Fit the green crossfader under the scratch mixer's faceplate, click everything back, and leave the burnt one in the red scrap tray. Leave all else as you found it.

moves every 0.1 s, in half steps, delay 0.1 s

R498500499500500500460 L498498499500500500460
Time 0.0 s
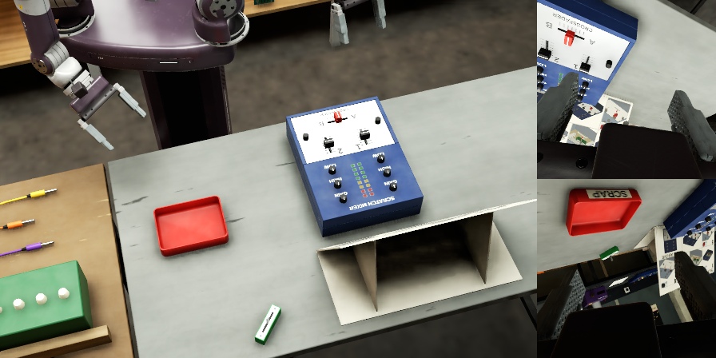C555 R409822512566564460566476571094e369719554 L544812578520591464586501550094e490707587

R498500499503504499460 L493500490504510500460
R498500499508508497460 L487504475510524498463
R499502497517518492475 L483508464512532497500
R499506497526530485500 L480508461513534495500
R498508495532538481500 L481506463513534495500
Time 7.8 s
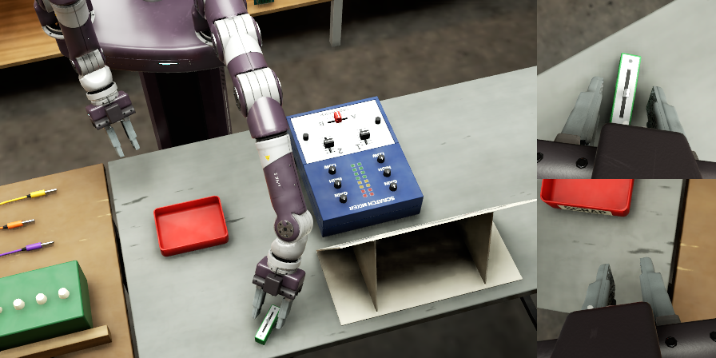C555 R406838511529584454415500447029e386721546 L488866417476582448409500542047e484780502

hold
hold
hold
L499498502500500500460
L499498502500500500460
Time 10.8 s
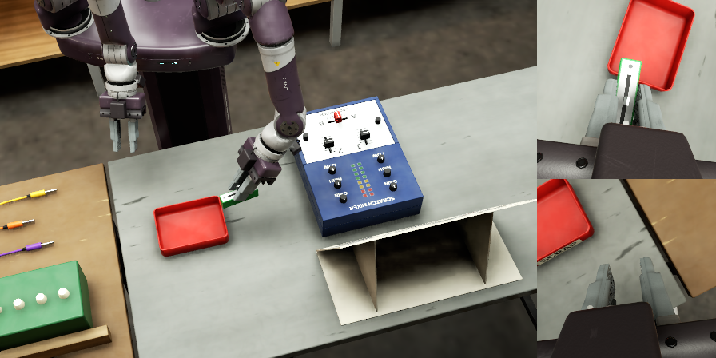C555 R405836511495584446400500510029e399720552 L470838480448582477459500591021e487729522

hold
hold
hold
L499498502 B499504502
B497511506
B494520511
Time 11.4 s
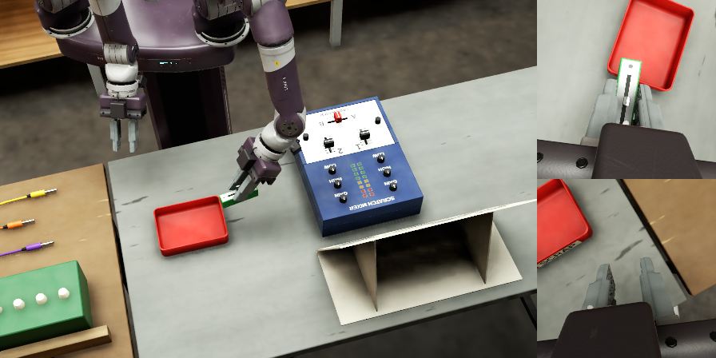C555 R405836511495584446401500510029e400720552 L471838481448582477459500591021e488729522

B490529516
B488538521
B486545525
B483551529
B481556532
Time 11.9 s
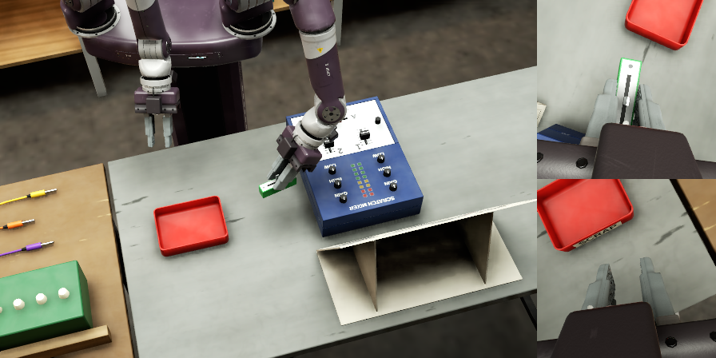C555 R429836514498584446400500503029e420720556 L496838489450582473453500588021e510729531

B480560534
B479563535
B478564536
B479563536
B480562535
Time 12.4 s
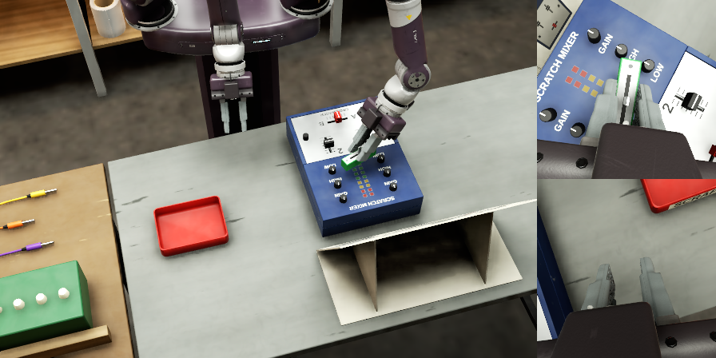C555 R473836526505584446400500491029e459720565 L544838509453582467442500581021e552729553

B480560533
B482555530
B484549528
B486543524
B489535520
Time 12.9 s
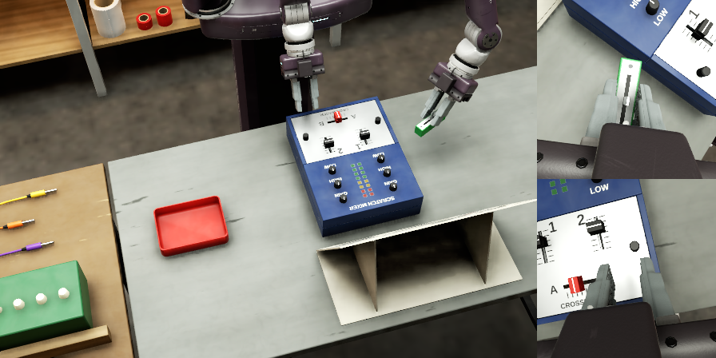C555 R514836541512584447402500479029e495720579 L586838534457582461432500574021e588729578

B492527515
B494518510
B497509505
hold
hold
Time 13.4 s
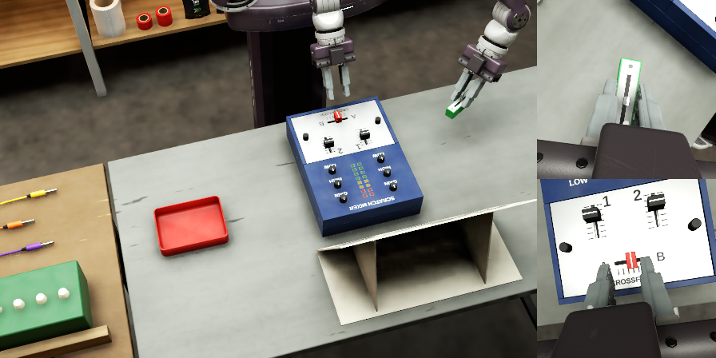C555 R530836550514584448404500474029e509720586 L602838545459582459429500570021e602729590

hold
hold
hold
hold
hold
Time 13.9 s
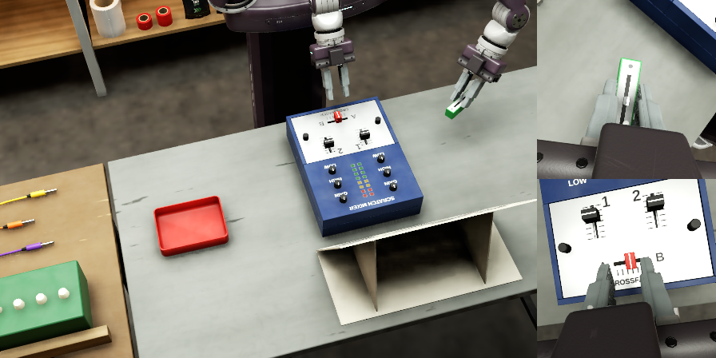C555 R530836549514584448404500474029e509720586 L602838545460582459429500570021e602729590

hold
R498512495
R499528488
R499544482498502499500
R501550478
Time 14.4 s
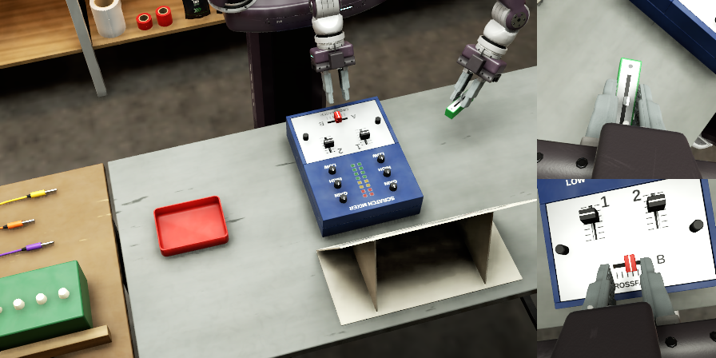C555 R530839548514584448404500474029e511723584 L601838545460582459429500570021e602729590

R499542482499502497500
R496528489
R495516496
R499508497
hold
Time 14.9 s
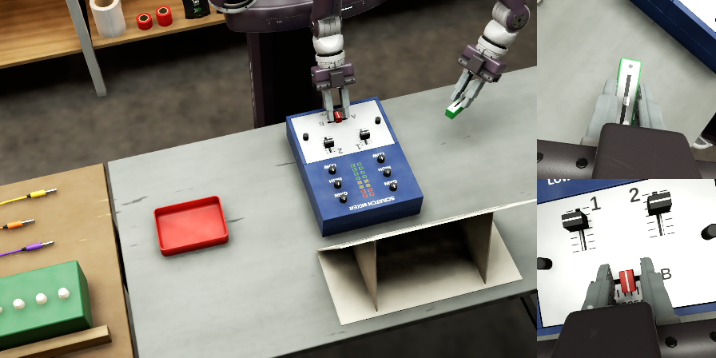C555 R530850543514584447403501475029e516733578 L601838545460582459429500570021e602729590

hold
R497498501
hold
R497498501500500500471
hold
hold
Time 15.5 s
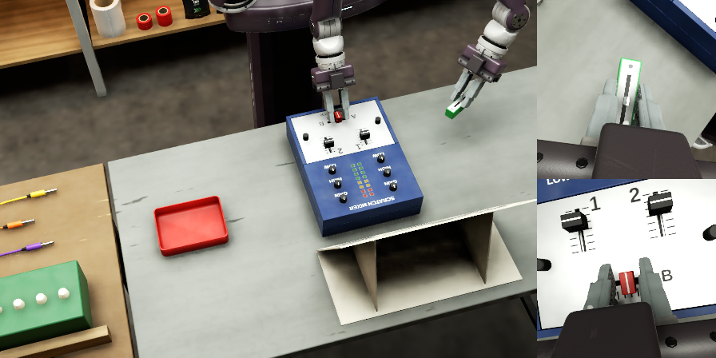C555 R530850543514584447403501475013e516733578 L602838545460582459429500570021e602729590

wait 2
R497492501
R497486503
R497476503
R499468497
R505468474
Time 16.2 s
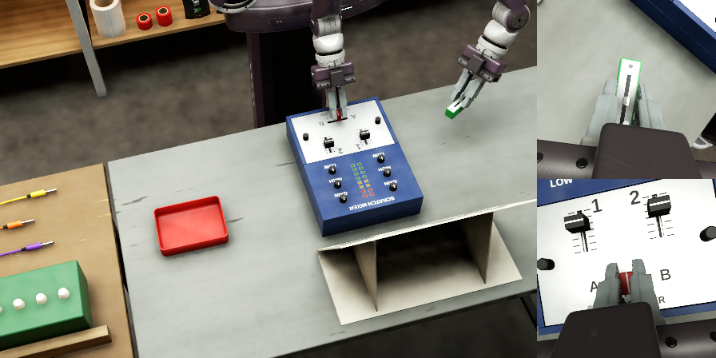C555 R530847543515584447403501475013e515730579 L602838545460582459429500570021e602729590

R513472447
R519484423
R525496408
R525508404498498499500
R524518410
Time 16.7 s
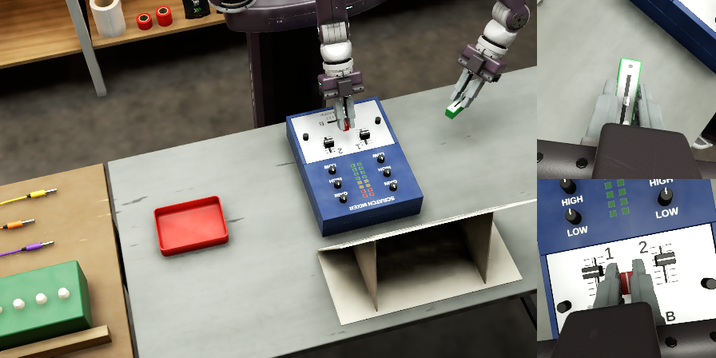C555 R534842527514584447403501475013e510728571 L602838545460582459429500570021e602729590

R516528433
R509536460
R503530484
R499518497
hold
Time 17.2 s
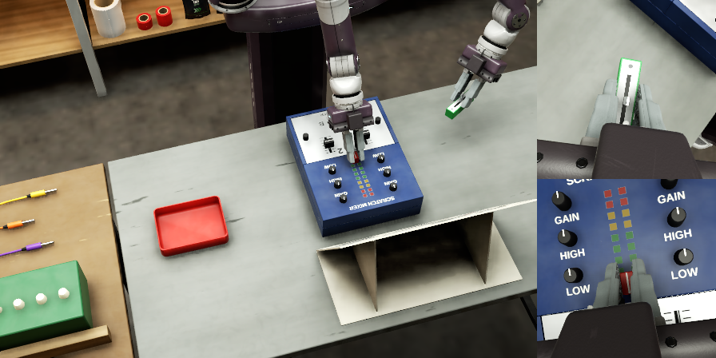C555 R539850511515584447403500474013e512738561 L602838545460582459429500570021e602729590

R498502504
hold
hold
R499502502503500499516
hold
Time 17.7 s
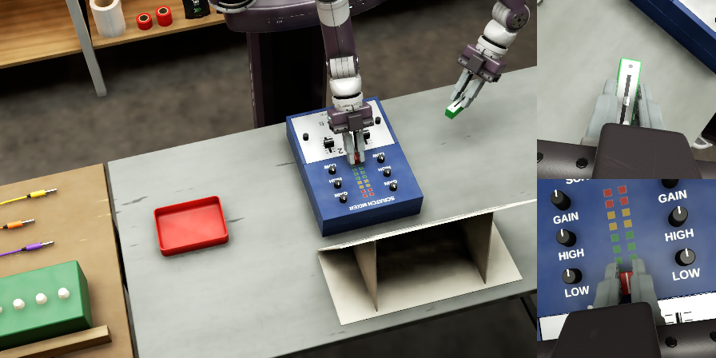C555 R539850511515584447403501474025e512738561 L602838545460582459429500570021e602729590

R497500501
hold
R496486505
R495464511
R500454530498500499506
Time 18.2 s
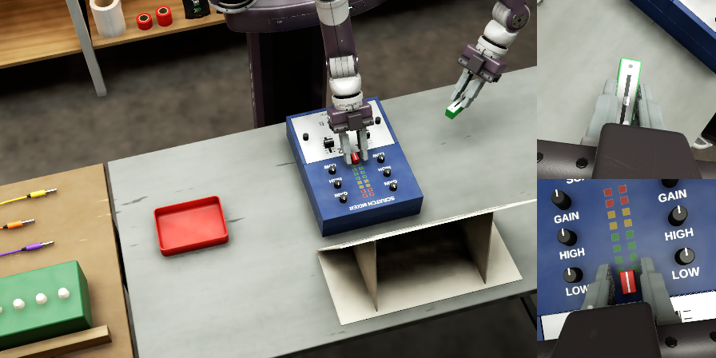C555 R539847512515584447403501474029e511735562 L602838545460582459429500570021e602729590

R509460559
R517474582497500501500
R523490593496500500500
R521510572
R515528531
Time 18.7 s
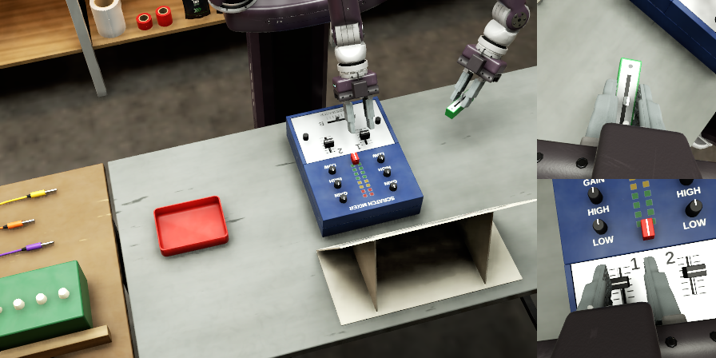C555 R543842530515582445403501474035e514729573 L602838545460582459429500570021e602729590

R510538498
R505534483
R502522486
hold
hold
